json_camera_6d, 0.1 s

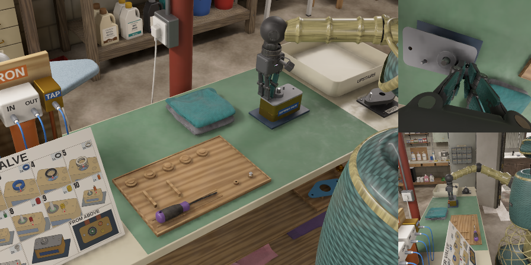R 231 -139 1755, -2 80 60, -79 35 -49, 10. Base. Camera 1043, 3 -80 -60
{"arm": {"position": [0.231, -0.139, 1.755], "rotation": [0.608, 0.487, -0.627, -0.794, 0.354, -0.494], "gripper": 0.010}, "base": [0.000, 0.000, 0.000]}

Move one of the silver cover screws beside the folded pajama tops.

{"arm": {"position": [0.231, -0.139, 1.755], "rotation": [0.608, 0.488, -0.627, -0.794, 0.355, -0.494], "gripper": 0.008}, "base": [0.000, 0.000, 0.000]}
